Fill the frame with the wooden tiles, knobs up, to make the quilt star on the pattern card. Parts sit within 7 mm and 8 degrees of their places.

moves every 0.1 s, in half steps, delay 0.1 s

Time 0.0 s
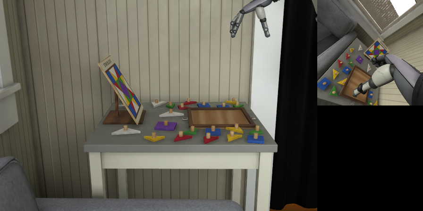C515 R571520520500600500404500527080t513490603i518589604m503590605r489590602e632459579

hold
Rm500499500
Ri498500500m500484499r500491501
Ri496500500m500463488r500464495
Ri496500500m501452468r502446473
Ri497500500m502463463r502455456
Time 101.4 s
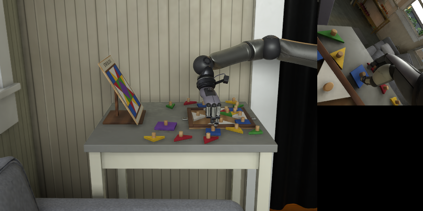C515 R546593529501600500514500401012t513522605i513557606m505537562r492534555e606537583

R499520497t500505500i500494500
Rt500505500i500494500
Rt500505500i501494500
Rt500502499i500497499
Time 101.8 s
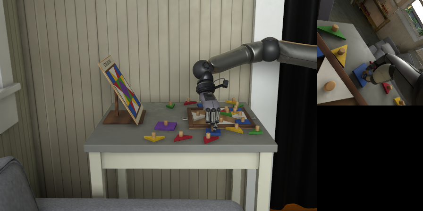C515 R546596529501600500514500401003t513528605i513551606m505537562r492534555e605539583

Rt500506498i501493498m500500499
Rt500509496i501490496m500500497r500500497
R502496501t501510497
R503484499t501510497i502490497m500500497
R500468500m500500497r500500498
R497456508r500500498
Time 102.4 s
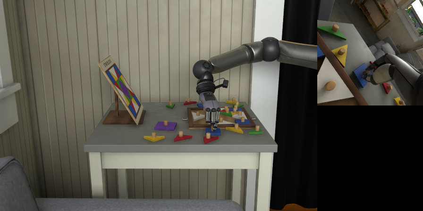C515 R546595529501600500514500401002t512529604i513549606m505537559r492534552e606538583

R490450522499498502500
R479456550500494500500m500500497r500500498
R468462574500492500500
R463476589500492500500r500501498
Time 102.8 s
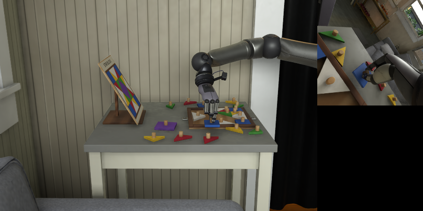C515 R545588533500600500515500401002t512529604i514549606m505537557r492534550e606536583

R463488589500492500500m500500498r500501498
R472504569500492500500
R481518544
R492528523502496501500
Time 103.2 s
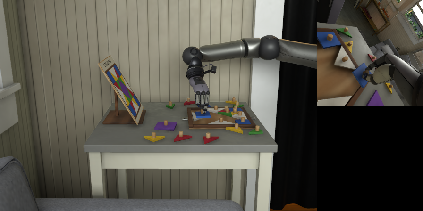C515 R539586547500600499519499402002t512529604i514549606m505537554r492535548e604537580

R497530508t502509497m500501499r500501499
R500522500
hold
hold
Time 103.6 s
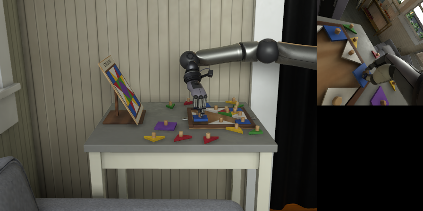C515 R538591550500600500521500402002t513529604i514549606m505538553r492535547e602540579

R503500499
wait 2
R501498496
R500500496
R500506494
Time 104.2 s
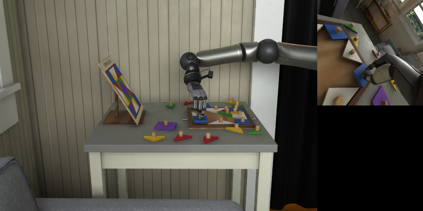C515 R538591550500600500521500402002t513529604i514549606m505538553r492536547e602540579

R500514496
R500516496
R497516497
hold
